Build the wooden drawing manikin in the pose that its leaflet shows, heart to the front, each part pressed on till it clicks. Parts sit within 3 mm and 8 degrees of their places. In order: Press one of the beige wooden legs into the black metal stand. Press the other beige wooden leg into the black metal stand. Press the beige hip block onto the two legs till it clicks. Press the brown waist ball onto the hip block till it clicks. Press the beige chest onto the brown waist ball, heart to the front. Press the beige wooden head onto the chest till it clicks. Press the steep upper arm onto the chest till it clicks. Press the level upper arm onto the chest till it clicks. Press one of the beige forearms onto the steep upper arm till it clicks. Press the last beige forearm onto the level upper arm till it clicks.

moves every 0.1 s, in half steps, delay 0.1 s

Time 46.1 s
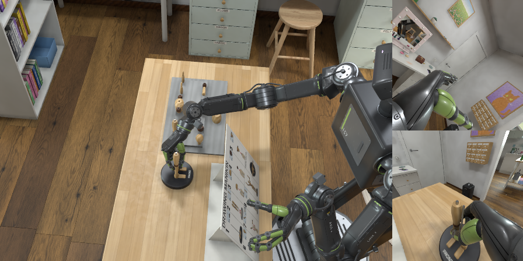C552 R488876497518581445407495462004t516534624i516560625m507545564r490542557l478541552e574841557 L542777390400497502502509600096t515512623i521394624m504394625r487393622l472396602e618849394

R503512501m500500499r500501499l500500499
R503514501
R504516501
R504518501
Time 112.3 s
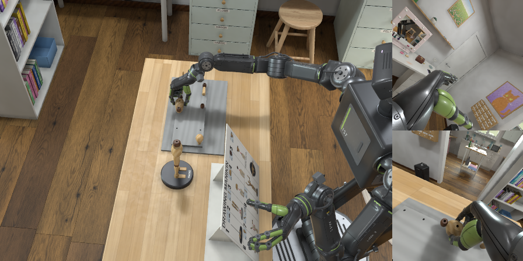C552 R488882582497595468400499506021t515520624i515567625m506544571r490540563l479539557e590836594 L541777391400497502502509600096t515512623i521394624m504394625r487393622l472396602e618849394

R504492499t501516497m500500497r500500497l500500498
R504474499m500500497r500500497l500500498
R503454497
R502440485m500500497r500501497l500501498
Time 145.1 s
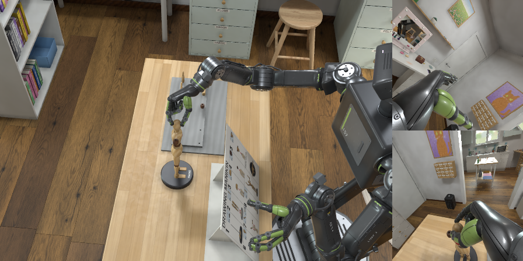C552 R489815501493571430400498508010t515529624i517563625m507545561r490544555l478542550e570826568 L542777390400497502502509600096t515512623i521394624m504394625r487393622l472396602e618849394

R501506502t500499500i500501500
Rt500497500i501503500
R502502506t499496500i500504500
R504484520t499491500i499509500m500499505r500498503l500499501
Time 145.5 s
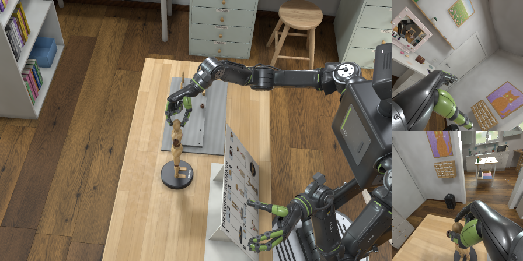C552 R489816501493571430400498508015t516526624i518566625m507546562r490544555l478542550e570826568 L542777390400497502502509600096t515512623i521394624m504394625r487393622l472396602e618849394

R507468537t499491500i498510500m500499506r500497507l501498505
R516476558508498500500t500495500i498505500m500500506r500498504l501497505
R522500571518498498500t500500501m499500506r500497504l501499506
R526530576525500499500m499499505r500498503
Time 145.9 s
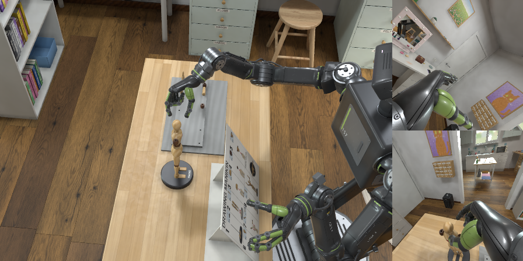C552 R491812511494574433400498507027t515518624i516575625m507545569r490541561l479539555e570824572 L541777390400497502502509600096t515512623i521394624m504394625r487393622l472396602e618849394

R526554571530500497500t500501500m500499504r500499503l500500503
R525562568534500496500r500500502
R526560563534500496500l500500501
R525558559534500496500i499500500m500500501r500501501e525500538
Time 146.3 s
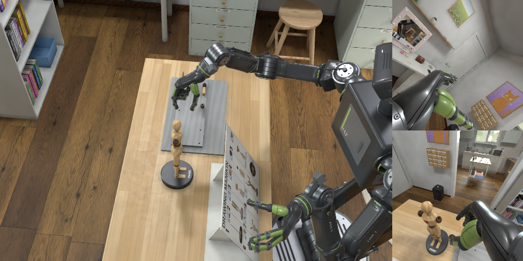C552 R496824528495588452400499507025t515519624i516574625m506544574r490539564l478539559e576825582 L541777390400497502502509600096t515512623i521394624m504394625r487393622l472396602e618849394

R525556559535500498500r500501501l501500501
R524554557535498498500r500501501
R524556556534498496500r500500501
R523554554534500496500r500500501
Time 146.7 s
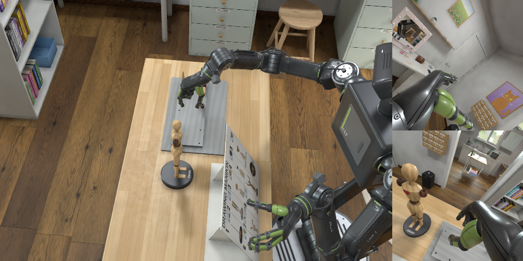C552 R501838542497597476400499506025t515519624i515575625m506544574r490540565l479539560e582826591 L542777390400497502502509600096t515512623i521394624m504394625r487393622l472396602e618849394

R523554554535500498500
R522556558537500497500
R525558559534500496500
R525560559534500496500
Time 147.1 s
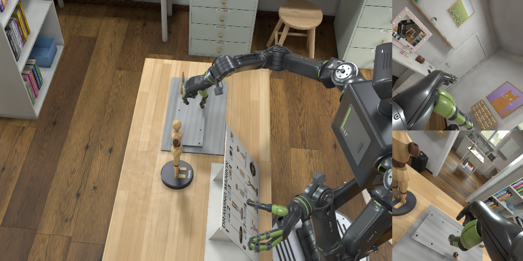C552 R505851555500600503400500506025t515519624i515575625m506544574r490540566l479539560e587827596 L541777390400497502502509600096t515512623i521394624m504394625r487393622l472396602e618849394

R525562561535500498500
R526564563533500498500
R527568565530500497500
R523568560526500496500
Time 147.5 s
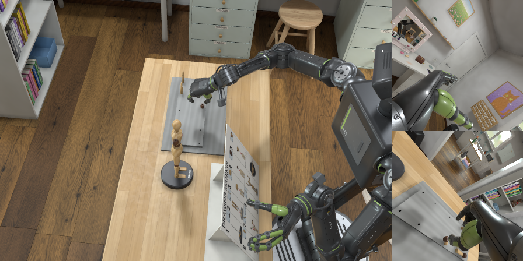C552 R510865570502596527400500506025t515519624i515575625m506544574r490540566l479539560e593828602 L541777390400497502502509600096t515512623i521394624m504394625r487393622l472396602e618849394

R519566553520500498500
R512556538513500500500
R505542524e508500506
R503522510e503498503
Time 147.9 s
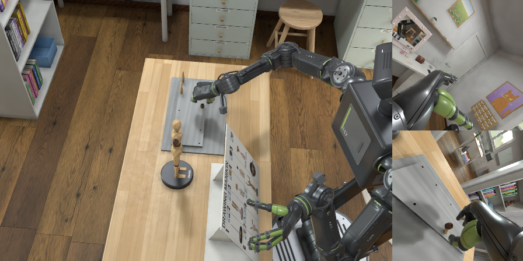C552 R513879581503592540400501506025t515519624i515575625m506544574r490540566l479539560e599830605 L541777391400497502502509600096t515512623i521394624m504394625r487393622l472396602e618849394

hold
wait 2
R502498499
hold
R503508503t500504500i500496500
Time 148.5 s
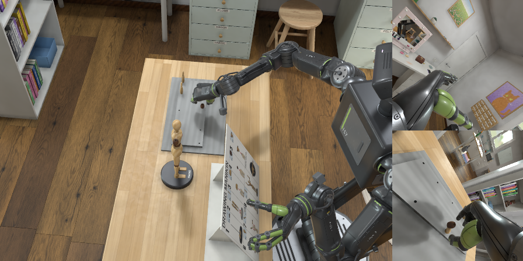C552 R513881582503592539400501506025t515519624i515575625m506544574r490540566l479539560e599829606 L541777390400497502502509600096t515512623i521394624m504394625r487393622l472396602e618849394

R506526513501502502500
R506538519t500504500i500496500
R503536518t500504500i500496500
R504526511
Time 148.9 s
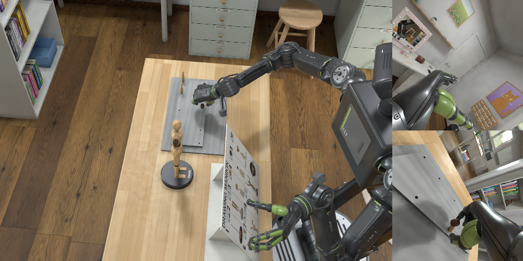C552 R514886585503592540400500507020t515523624i515571625m506544574r490540566l479539560e601830606 L541777390400497502502509600096t515512623i521394624m504394625r487393622l472396602e618849394

Rt500503500i500496500
Rt500503499
Rt501515496i502485496m500500498r500501498l500500498
Rt500506499i501494499m500500499r500501500l500500499
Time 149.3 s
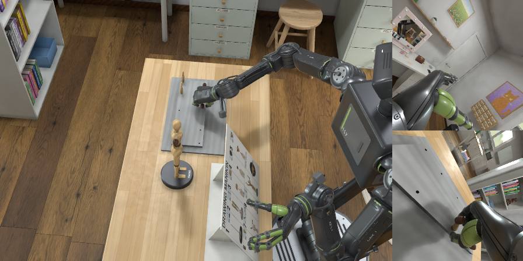C552 R514890586503592540400500507014t515527624i515567625m506544574r490540566l479539560e601831606 L541777391400497502502509600096t515512623i521394624m504394625r487393622l472396602e618849394

Rt501516495i502484494m500500498r500500498l500500498
Rt502518494i503484494m500500497r500500497l500500497
Rt501509498i501493498l501500497
R501496497t500503499i500498500m500500497r500500497
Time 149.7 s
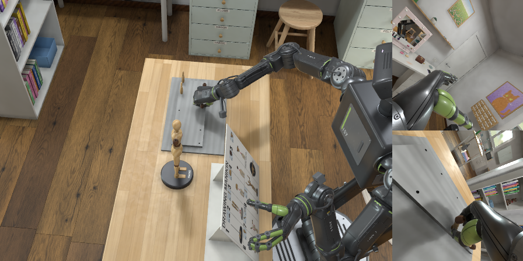C552 R514890586503592540400500507001t515535622i516558623m507544572r490540564l479539557e601831606 L542777390400497502502509600096t515512623i521394624m504394625r487393622l472396602e618849394

Rt500501500i499501501m500500497r500500497l501501498
Rt500499500i499502500m500500497l500500498
Rt501498501i500502501m500500497r500501498l500501498
Rt501502500i500499500m500500499
